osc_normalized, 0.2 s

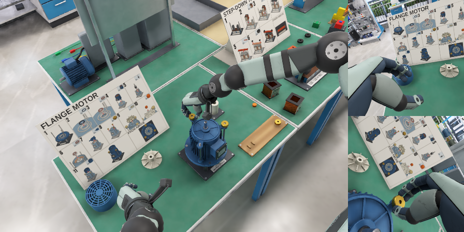R 632 -80 190, 0 0 -100, 95 31 0, 18, tips 12 24 104, 20 55 105, 5 55 105, -9 35 49. L 503 226 229, 22 -46 -86, -90 -43 0, 38, tips 13 -14 104, 20 -65 106, 5 -65 106, -8 -34 56. Base. Camera 180 297 902, 53 -35 -77, -64 -76 -10

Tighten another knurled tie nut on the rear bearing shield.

[-0.005, 0.002, 0.001, 0.010, -0.005, -0.665, 0.96, 0.000, 0.000, 0.000, 0.000, 0.000, 0.000, 0.000, 0.000, 0.000, 0.000, 0.005, -0.010, -0.001, 0.003, 0.000, 0.000, 0.000, 0.000, 0.05, 0.000, 0.000, 0.000, 0.000, 0.000, 0.000, 0.000, 0.000, 0.000, 0.000, 0.000, 0.000, 0.000, 0.000, 0.000]
